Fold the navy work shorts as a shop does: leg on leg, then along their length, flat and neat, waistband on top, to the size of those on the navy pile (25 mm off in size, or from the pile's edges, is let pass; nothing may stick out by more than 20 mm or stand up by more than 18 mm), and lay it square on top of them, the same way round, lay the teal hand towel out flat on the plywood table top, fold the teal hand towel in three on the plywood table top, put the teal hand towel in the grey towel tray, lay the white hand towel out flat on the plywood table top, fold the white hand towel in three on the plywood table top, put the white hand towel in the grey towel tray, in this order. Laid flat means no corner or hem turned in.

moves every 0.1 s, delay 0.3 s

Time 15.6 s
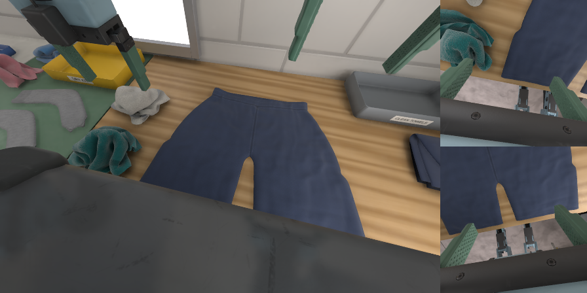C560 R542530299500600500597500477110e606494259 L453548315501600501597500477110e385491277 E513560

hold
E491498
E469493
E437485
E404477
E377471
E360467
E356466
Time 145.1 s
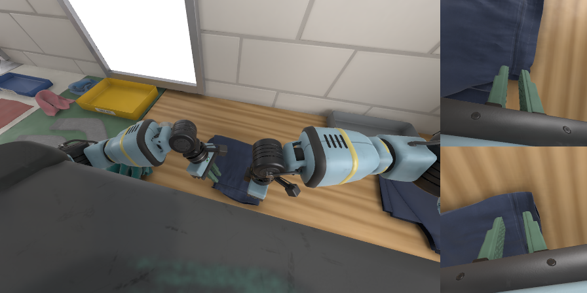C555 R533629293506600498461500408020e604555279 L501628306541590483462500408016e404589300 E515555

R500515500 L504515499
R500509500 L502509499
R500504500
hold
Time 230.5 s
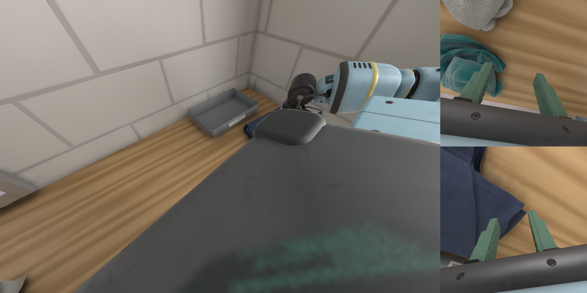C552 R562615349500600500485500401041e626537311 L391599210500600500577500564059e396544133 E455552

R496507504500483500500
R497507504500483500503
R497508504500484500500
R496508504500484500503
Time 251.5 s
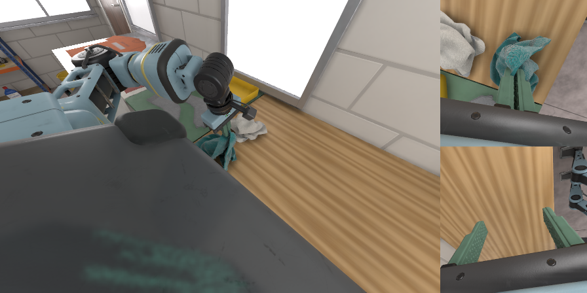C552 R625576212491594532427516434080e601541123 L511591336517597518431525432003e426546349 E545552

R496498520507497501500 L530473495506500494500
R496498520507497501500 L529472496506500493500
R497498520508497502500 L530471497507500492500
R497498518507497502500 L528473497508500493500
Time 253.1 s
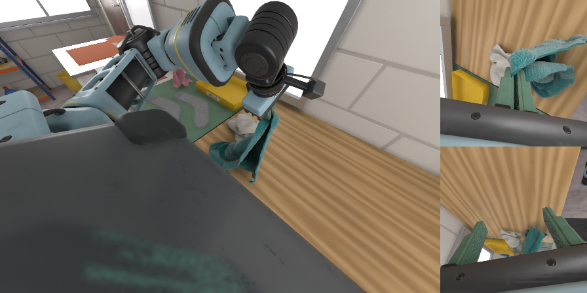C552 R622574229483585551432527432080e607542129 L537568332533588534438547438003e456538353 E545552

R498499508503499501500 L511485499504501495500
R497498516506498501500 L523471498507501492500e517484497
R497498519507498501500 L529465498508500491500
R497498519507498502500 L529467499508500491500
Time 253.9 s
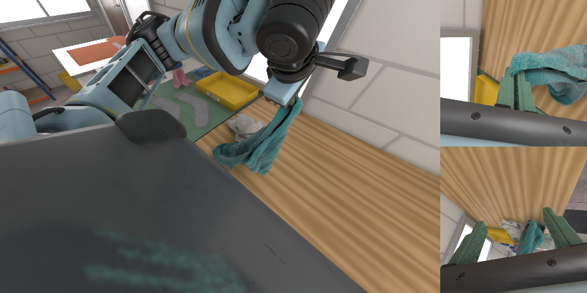C552 R620574238479578559433533433080e609543132 L550554331544578544444562445003e465532352 E545552

R496497521508497502500 L520464505509500492500
R495497522508496502500 L519464507509500492500
R495497523509496501500e506501511 L517463507509500491500e505484495
R495496523509497501500 L517462507509501491500e505485494
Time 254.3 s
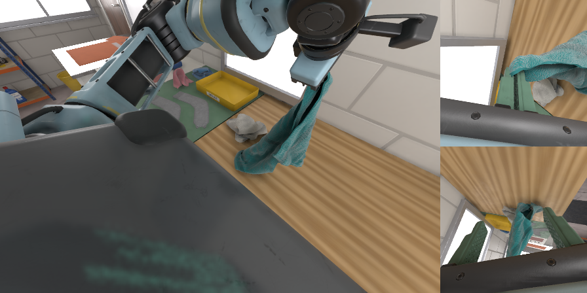C552 R619573247475570566436539434080e611545136 L560539332553566553453575453003e473526349 E545552

R496496523509497502500 L516461507509501491500e504485494
R495498523509496502500 L516462508508500491500
R495497524509496502500 L515461508508500491500
R496495524509497502500 L515460508508500491500
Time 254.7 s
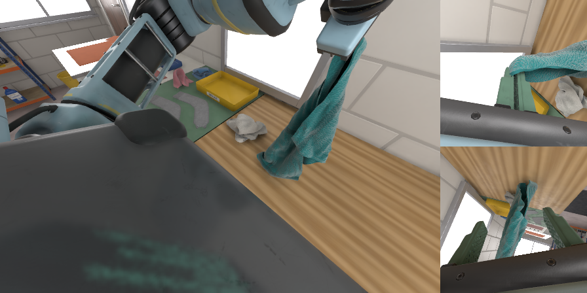C552 R617571255470562573438545436080e614546141 L567525335560554559461584462003e476520347 E545552

R495496524509497502500 L513460509509500491500
R495497524509496501500 L512460508509500492500
R496498519507497501500 L509468507507500493500
R497497513505498501500 L506477505505500495500
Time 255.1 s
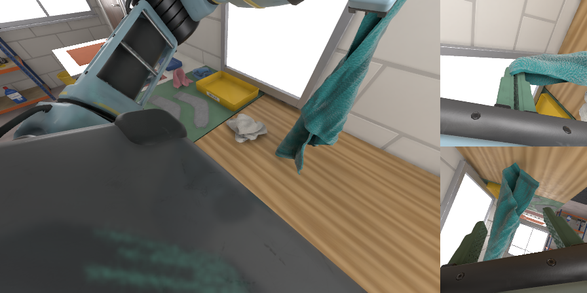C552 R614570267463550579440552439080e617549147 L574506339566537565474593474003e479515344 E545552

R499499506503499501500 L503489502
R499499502
hold
hold
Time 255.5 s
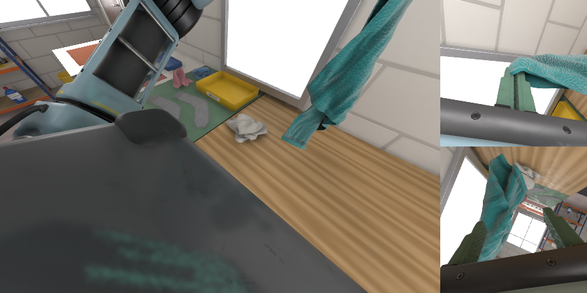C552 R613569274459542581442557442080e619553153 L577494342568526568481597482003e480511342 E545552

hold
hold
hold
E491496
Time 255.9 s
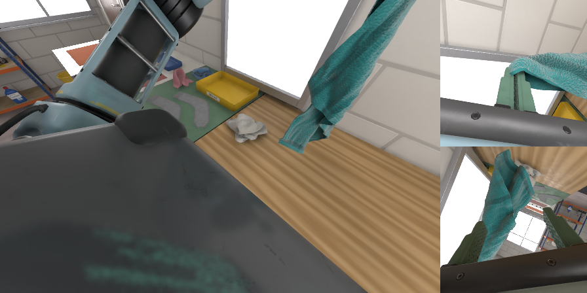C552 R613569274459541582442557442080e619553154 L578494341569526568482597482003e481511342 E545552

E468483
E435465
E404448
E388439
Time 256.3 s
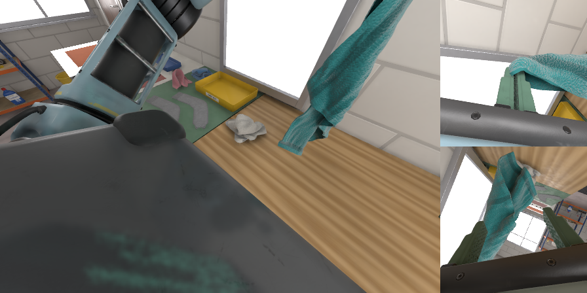C551 R612569276458541581443557441080e621553156 L576494343567526569482597482003e479511341 E544551

E391441
E414453
E448472
hold
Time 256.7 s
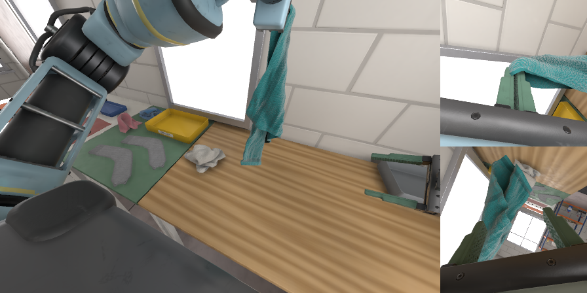C541 R592572307434541563464557426080e639557195 L536497358542526587489597477003e445515326 E525541

hold
hold
hold
hold
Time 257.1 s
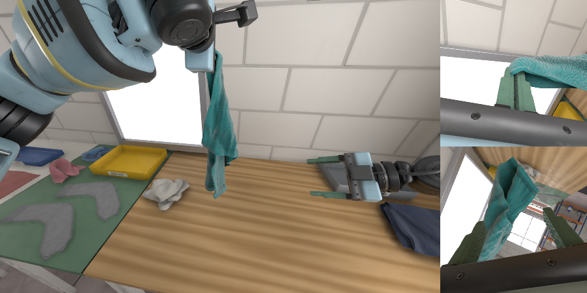C532 R565576328418541541488557419080e643560236 L497501361514526596496597475003e419518303 E508532

hold
hold
hold
hold
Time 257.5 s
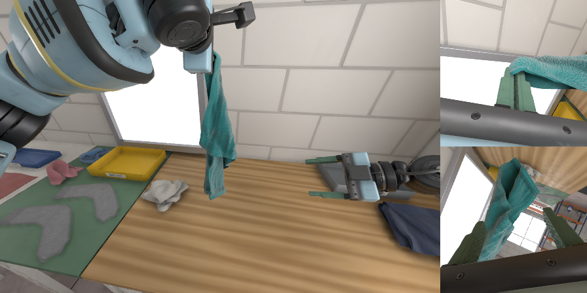C532 R565576328418541540488557419080e643560236 L496501361514526596496597475003e419518303 E508532

hold
hold
hold
hold
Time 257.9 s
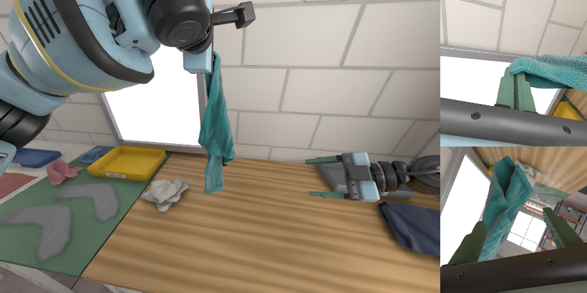C532 R565576328418541540488557419080e643560236 L496501361514526596496597475003e419518303 E508532

hold
hold
hold
hold
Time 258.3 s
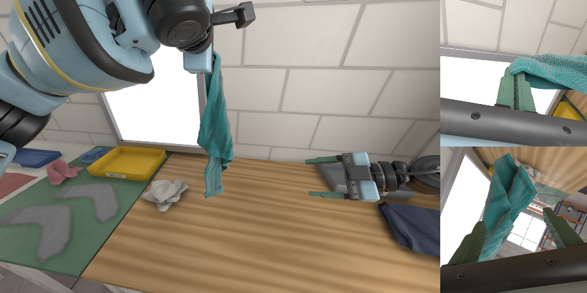C532 R565576328418541540488557419080e643560236 L496501361514526596496597475003e419518303 E508532

hold
hold
hold
hold
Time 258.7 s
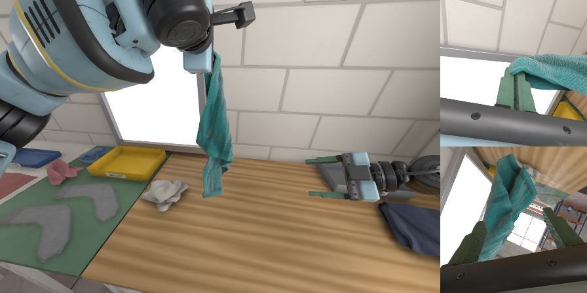C532 R565576328418541540488557419080e643560236 L496501361514526596496597475003e419518303 E508532

hold
hold
hold
hold
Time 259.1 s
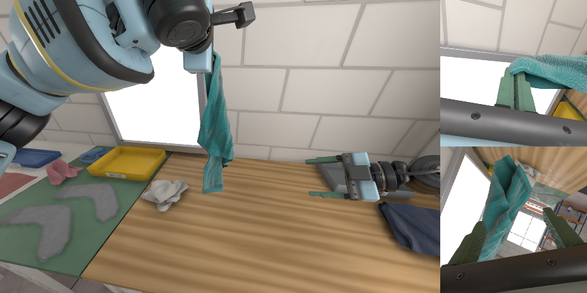C532 R565576328418541540488557419080e643560236 L496501361514526596496597475003e419518303 E508532

hold
hold
hold
hold
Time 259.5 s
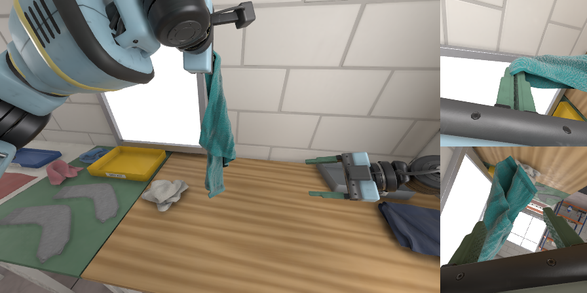C532 R565576328418541540488557419080e643560236 L496501361514526596496597475003e419518303 E508532

hold
hold
hold
hold
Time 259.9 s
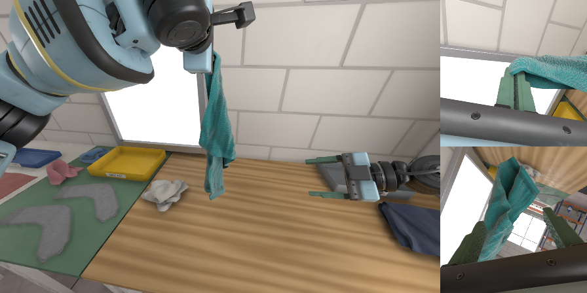C532 R565576328418541540488557419080e643560236 L496501361514526596496597475003e419518303 E508532

hold
hold
hold
hold
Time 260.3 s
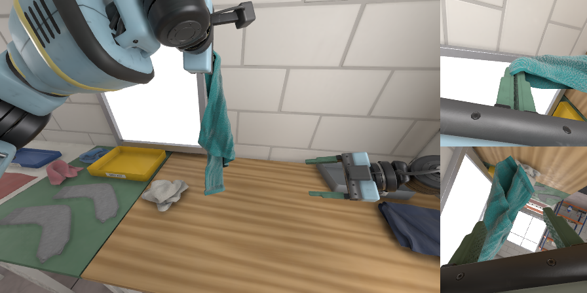C532 R565576328418541540488557419080e643560236 L496501361514526596496597475003e419518303 E508532

hold
hold
hold
hold
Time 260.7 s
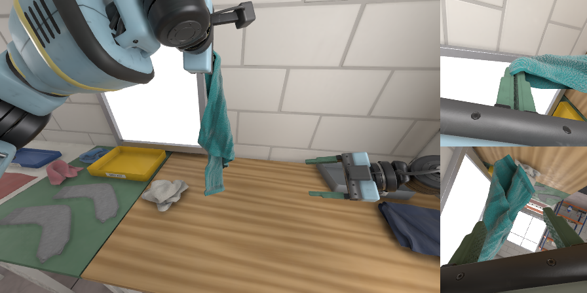C532 R565576328418541540488557419080e643560236 L496501361514526596496597475003e419518303 E508532

hold
hold
hold
hold
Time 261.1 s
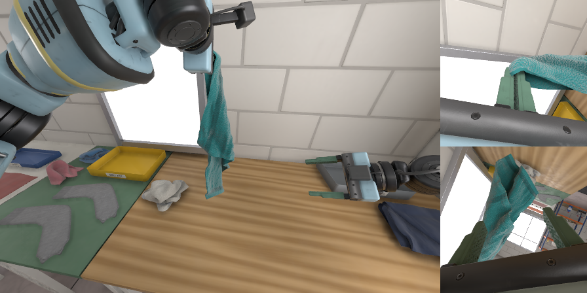C532 R565576328418541540488557419080e643560236 L496501361514526596496597475003e419518303 E508532

hold
hold
hold
hold
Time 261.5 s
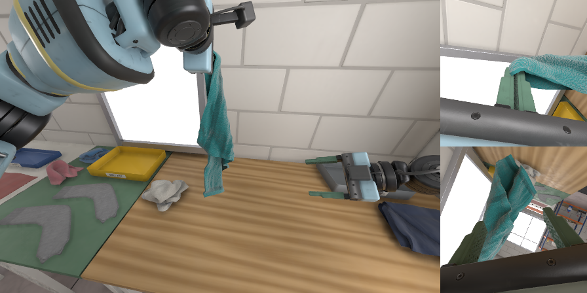C532 R565576328418541540488557419080e643560236 L496501361514526596496597475003e419518303 E508532

hold
hold
hold
hold
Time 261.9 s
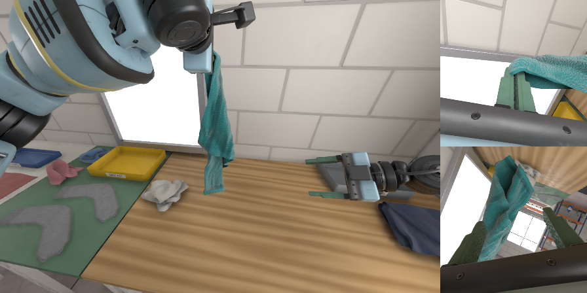C532 R565576328418541540488557419080e643560236 L496501361514526596496597475003e419518303 E508532

hold
hold
hold
hold
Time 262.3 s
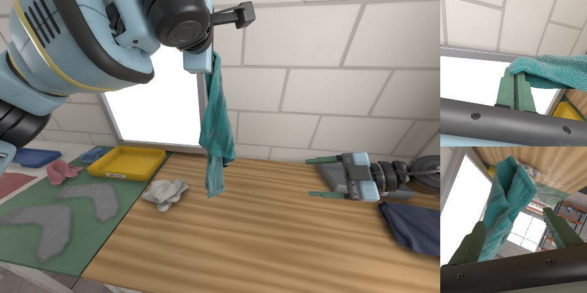C532 R565576328418541540488557419080e643560236 L496501361514526596496597475003e419518303 E508532

hold
hold
hold
hold
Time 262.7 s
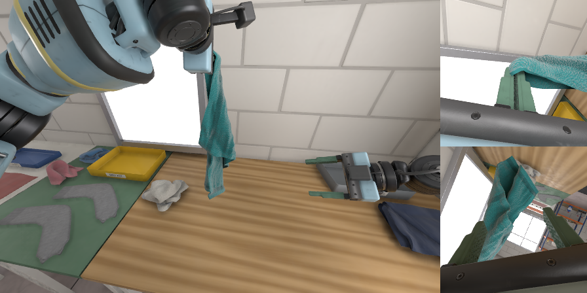C532 R565576328418541540488557419080e643560236 L496501361514526596496597475003e419518303 E508532

hold
hold
hold
hold
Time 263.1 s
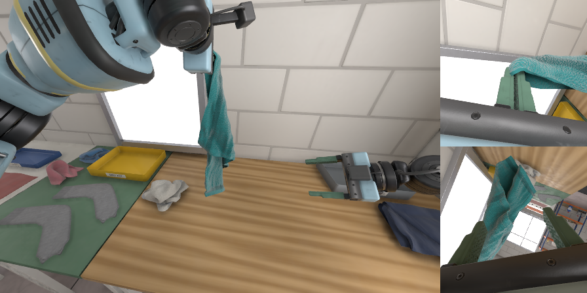C532 R565576328418541540488557419080e643560236 L496501361514526596496597475003e419518303 E508532

hold
hold
hold
hold
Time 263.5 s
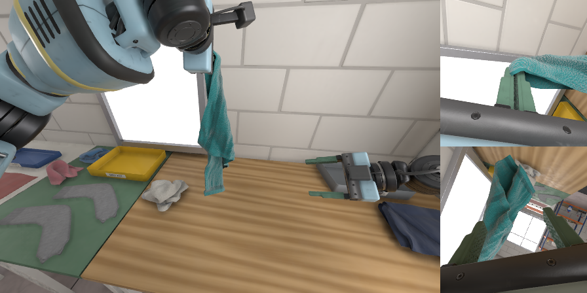C532 R565576328418541540488557419080e643560236 L496501361514526596496597475003e419518303 E508532

hold
hold
hold
hold
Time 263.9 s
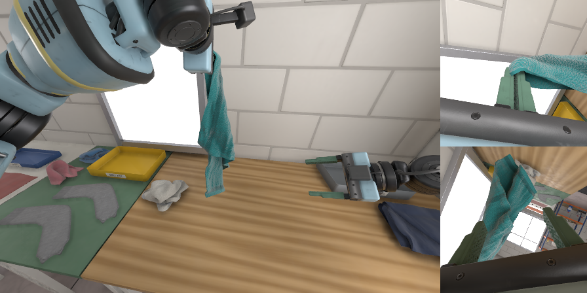C532 R565576328418541540488557419080e643560236 L496501361514526596496597475003e419518303 E508532

L501500501501501503500
L503500502502503508500e499494497
L506499503502504512500
L507499503502505515500
L508501504501505517500
L508500504502505517500
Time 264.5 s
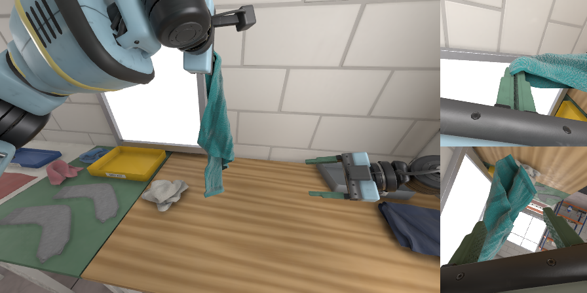C532 R565576329418541540488557419080e643560236 L497501361514526596490597476003e419517302 E508532

L508500504502505517500
L508501504501506517500
L507499504501506517500
L507499503502505517500
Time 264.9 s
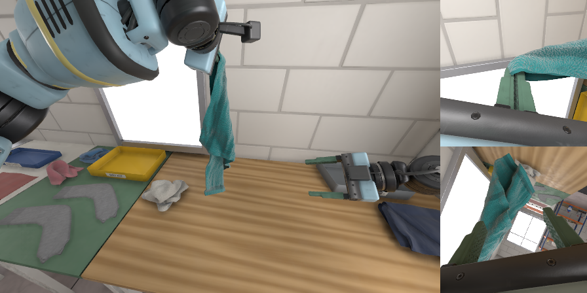C532 R565576329418541540488557419080e643560236 L500501363515527595467592479003e421514301 E508532

L507500503502505517500
L508500504502506516500
L507500504502506516500
L507500504502505517500
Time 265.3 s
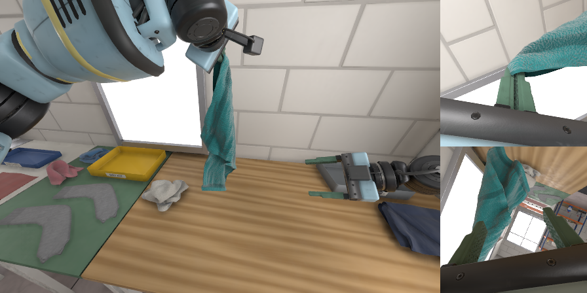C532 R565576329418541540488557419080e643560236 L503501365515528595443581485003e424512301 E508532

L508500503501505517500
L508500504501505517500
L507499504502505516500
L507500504502505516500e507492496
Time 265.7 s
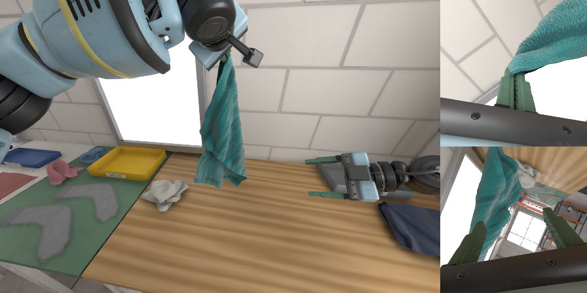C532 R565576329418541540488557419080e643560236 L506501367516530594424565492003e426510300 E508532

L507500504502505517500
L507500503502506517500
L507500503501506517500
L507500504501505517500
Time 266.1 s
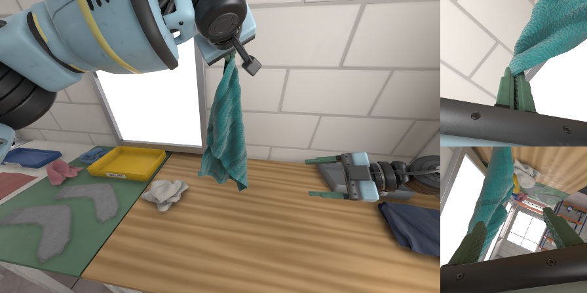C532 R565576329418541540488557419080e643560236 L510501368515532594411545499003e430507299 E508532

L507500504502505516500
L507500503502505516500
L505499503501504513500
L504499502501503509500
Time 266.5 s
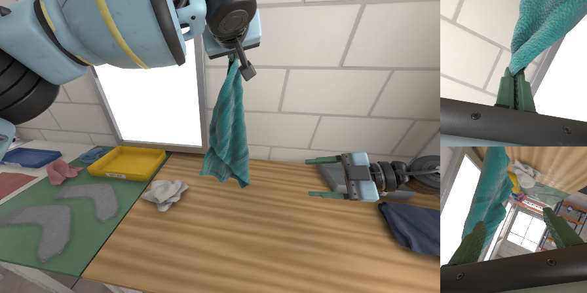C532 R565576329418541540488557419080e643560236 L512501370515533593403524507003e434505298 E508532

hold
hold
L500500500500500501500
hold
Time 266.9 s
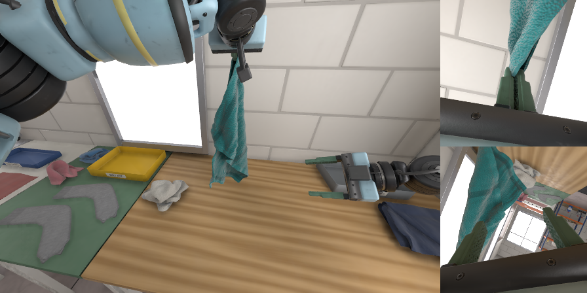C532 R565576329418541540488557419080e643560236 L515501371514534593401502514003e437503297 E508532

hold
hold
hold
hold
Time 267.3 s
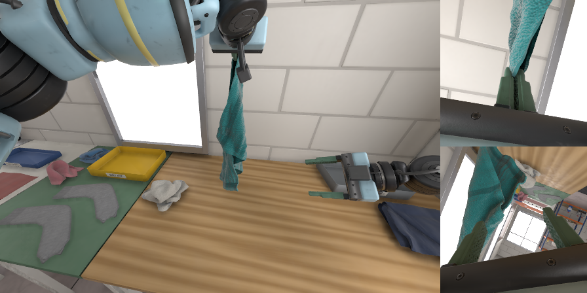C532 R565576329418541540488557419080e643560236 L515501371514534593401500514003e437503297 E508532

hold
hold
hold
hold
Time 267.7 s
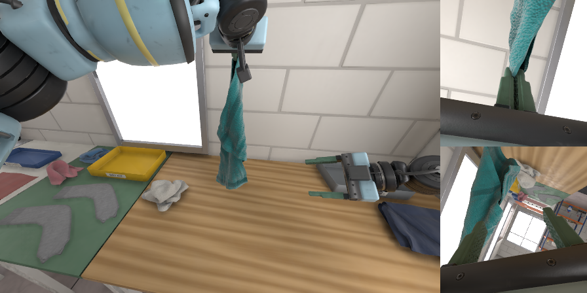C532 R565576329418541540488557419080e643560236 L515501371513534593401500514003e437503297 E508532

hold
hold
hold
hold
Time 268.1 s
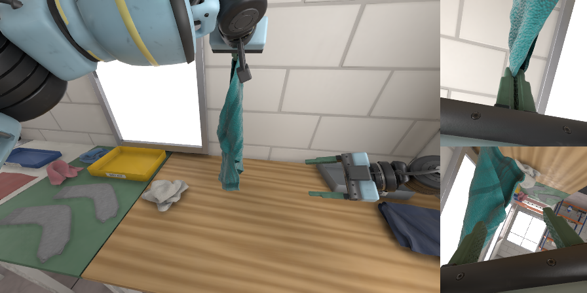C532 R565576329418541540488557419080e643560236 L515501371514534593401500514003e437503297 E508532

hold
hold
hold
hold
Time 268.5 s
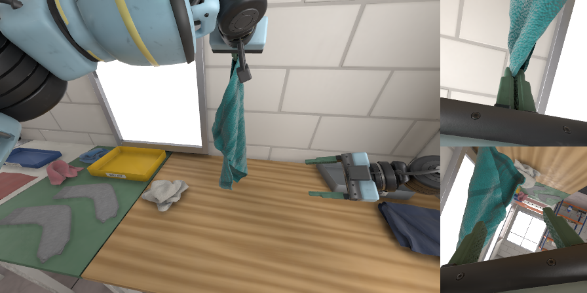C532 R565576329418541540488557419080e643560236 L515501371514534593401500514003e437503297 E508532

hold
hold
hold
hold
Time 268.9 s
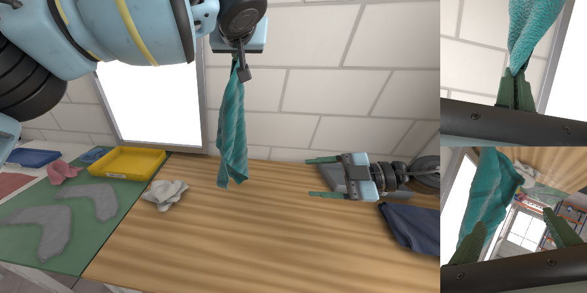C532 R565576329418541540488557419080e643560236 L515501371514534593401500514003e437503297 E508532

hold
hold
hold
hold
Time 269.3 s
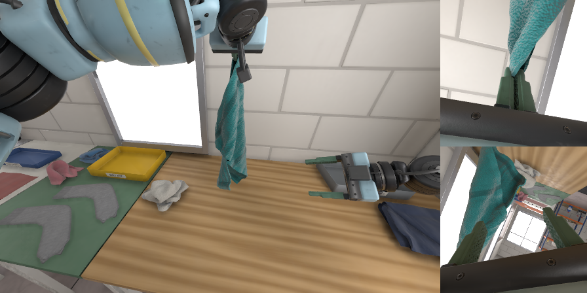C532 R565576329418541540488557419080e643560236 L515501371514534593401500514003e437503297 E508532

hold
hold
hold
hold
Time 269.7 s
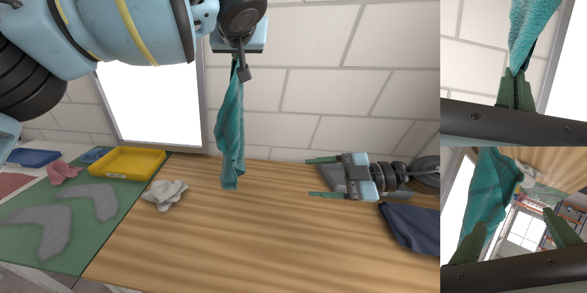C532 R565576329418541540488557419080e643560236 L515501371514534593401500514003e437503297 E508532

hold
hold
hold
hold
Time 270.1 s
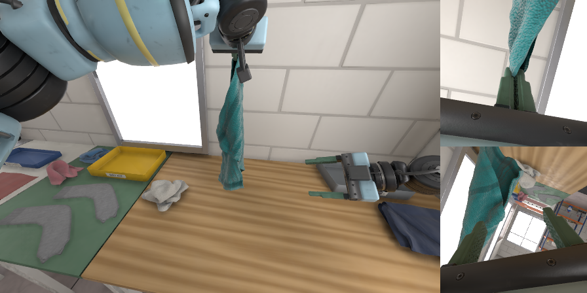C532 R565576329418541540488557419080e643560236 L515501371513534593401500514003e437503297 E508532

hold
hold
L499500500500499496500
L498499501500497492500
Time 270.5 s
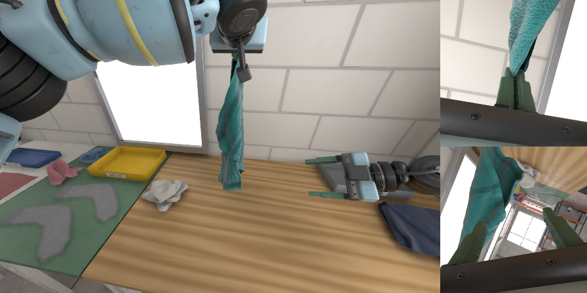C532 R565576329418541540488557419080e643560236 L515501371514534593401500514003e437503297 E508532

L497499502500494488500
L497499502499493485500
L498500501499492484500
L497500502500492484500e500502501
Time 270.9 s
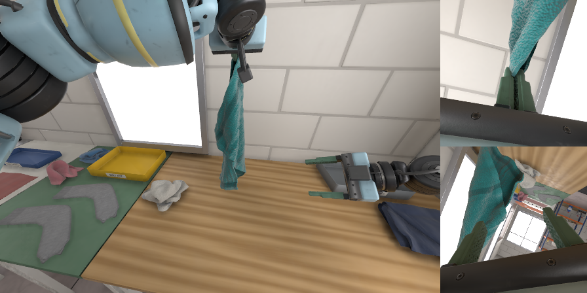C532 R565576329418541540488557419080e643560236 L515501371514534593401506512003e437504298 E508532

L497500502500492483500
L496499502499492483500
L496500501499492483500
L497500501499493483500
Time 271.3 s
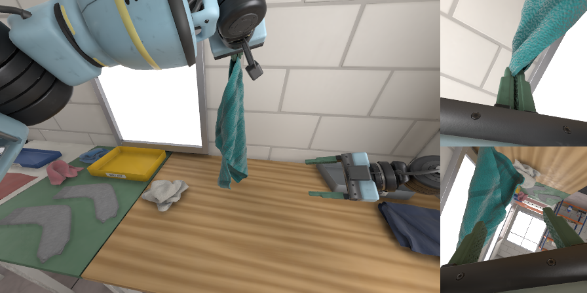C532 R565576329418541540488557419080e643560236 L514501372511532594404529501003e437505299 E508532

L497500502499493484500
L496500502499492484500
L497500502500492483500
L497499502500492483500
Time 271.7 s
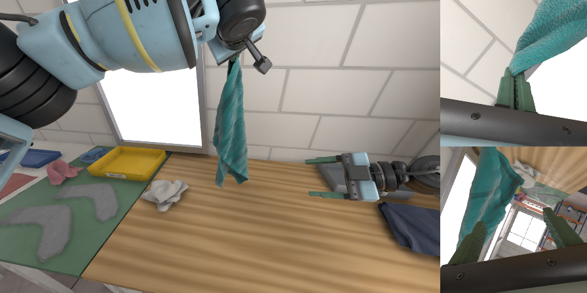C532 R565576329418541540488557419080e643560236 L512501373508531595413549491003e437507300 E508532

L497500502499492483500e503502501
L497500502499493483500
R500500500 L497500501500493484500
L496499501500492483500
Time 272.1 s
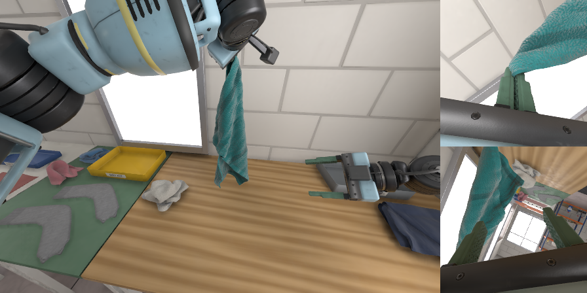C532 R565576329418541540488557419080e643560236 L511501374505530595432570481003e438509301 E508532

L497500502501493483500
L497499503502493483500
L496500503501493483500
L497500502501493483500
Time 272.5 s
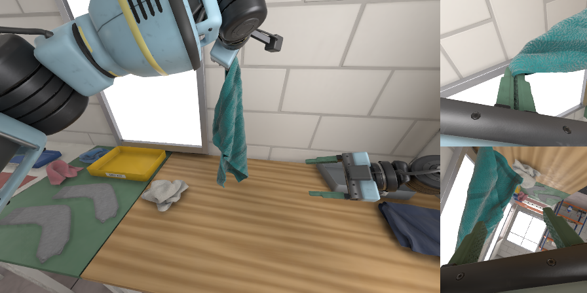C532 R565576328418541541488557419080e643560236 L509501374502530595454585474003e439510302 E508532

L497500502502493484500
L497500502502493485500
L498499501501496490500
hold
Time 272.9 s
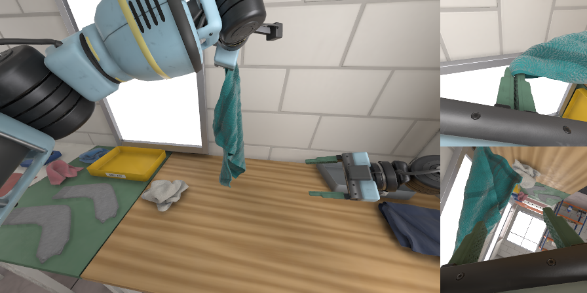C532 R565576328418541540488557419080e643560236 L508501375499529596479594472003e439513303 E508532

L499499500500500499500
hold
L500500500
hold
